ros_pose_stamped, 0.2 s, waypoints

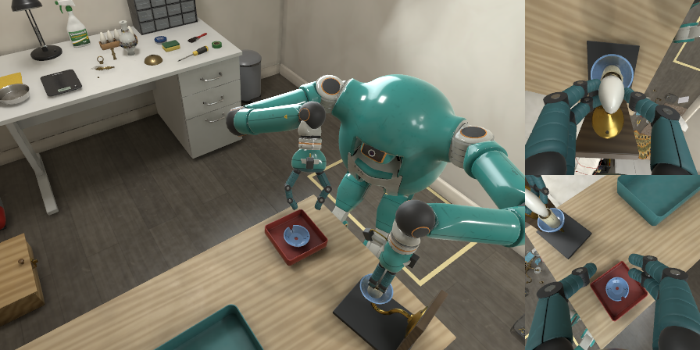R 507 -58 233, 52 34 -79, 54 -84 0, 45, tips 0 -32 145, 12 31 147, -12 31 147. L 554 198 184, 0 0 -100, -99 11 0, 24, tips 0 21 145, 12 -23 147, -12 -16 145. Base. Camera 1078 206 968, -57 -41 -71, -59 80 1
right_pose: {position: {x: 0.5069, y: -0.0579, z: 0.2328}, orientation: {x: -0.907, y: -0.267, z: -0.312, w: 0.093}}
right_gripper: {position: 0.0451}
right_thumb: {thumb_x: 0.0000, thumb_y: -0.0316, thumb_z: 0.1454}
right_index: {index_x: 0.0115, index_y: 0.0306, index_z: 0.1469}
right_middle: {middle_x: -0.0115, middle_y: 0.0307, middle_z: 0.1466}
left_pose: {position: {x: 0.5545, y: 0.1984, z: 0.1837}, orientation: {x: -0.667, y: 0.745, z: 0.002, w: 0.000}}
left_gripper: {position: 0.0238}
left_thumb: {thumb_x: 0.0000, thumb_y: 0.0211, thumb_z: 0.1451}
left_index: {index_x: 0.0115, index_y: -0.0234, index_z: 0.1469}
left_middle: {middle_x: -0.0115, middle_y: -0.0161, middle_z: 0.1452}
base: {forward: 0.0000, left: 0.0000, turn_left: 0.000}

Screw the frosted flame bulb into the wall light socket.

right_pose: {position: {x: 0.5068, y: -0.0589, z: 0.2321}, orientation: {x: -0.907, y: -0.271, z: -0.309, w: 0.093}}
right_gripper: {position: 0.0452}
right_thumb: {thumb_x: 0.0000, thumb_y: -0.0310, thumb_z: 0.1454}
right_index: {index_x: 0.0115, index_y: 0.0307, index_z: 0.1468}
right_middle: {middle_x: -0.0115, middle_y: 0.0298, middle_z: 0.1466}
left_pose: {position: {x: 0.5543, y: 0.1934, z: 0.1853}, orientation: {x: -0.627, y: 0.779, z: 0.002, w: 0.000}}
left_gripper: {position: 0.0077}
left_thumb: {thumb_x: 0.0000, thumb_y: 0.0055, thumb_z: 0.1396}
left_index: {index_x: 0.0115, index_y: -0.0054, index_z: 0.1409}
left_middle: {middle_x: -0.0115, middle_y: -0.0131, middle_z: 0.1439}
base: {forward: 0.0001, left: 0.0003, turn_left: -0.001}
